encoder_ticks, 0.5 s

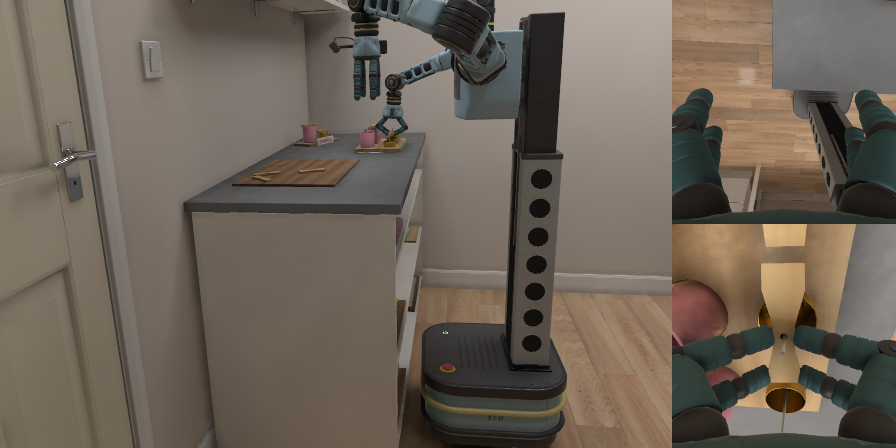R joints 39 100 -61 81 -77 65 -17, 349 -629 866, 8 0 -100, -100 4 -8, 10, tips 19 -13 108, 19 13 108, -19 18 108, -19 -17 109. L joints 144 75 -117 124 -64 104 -41, 349 289 1095, 0 0 -100, 0 -100 0, 112, tips 19 66 131, 19 -66 131, -19 -66 131, -19 66 131. Torso joints 672. Base. Camera 204 1736 1171, 16 -95 -27, -99 -15 -4
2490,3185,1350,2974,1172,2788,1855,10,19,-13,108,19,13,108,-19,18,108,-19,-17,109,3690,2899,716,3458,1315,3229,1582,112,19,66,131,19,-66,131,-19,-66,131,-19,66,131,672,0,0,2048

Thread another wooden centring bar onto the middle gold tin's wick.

2483,3179,1341,2971,1171,2769,1856,0,19,-12,107,19,11,106,-19,15,107,-19,-14,107,3690,2899,716,3458,1315,3229,1582,112,19,66,131,19,-66,131,-19,-66,131,-19,66,131,672,0,0,2048
